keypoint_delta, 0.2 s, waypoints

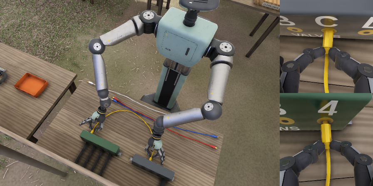R -248 1260 429, -38 75 -55, -91 -17 39, 2, tips 0 -10 143, 23 95 136, 0 10 145, -23 94 136. L 154 1250 250, -12 79 -60, -91 16 38, 1, tips 0 11 144, 23 -79 144, 0 -8 146, -23 -79 145. Base. Camera 2148, 5 86 50, 100 -6 0

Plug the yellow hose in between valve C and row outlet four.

R495494491493494496501496493t500537472i500491506m500446447r500489506 L499501501505500499496501502t500460470m500553446r500500500 B501500501
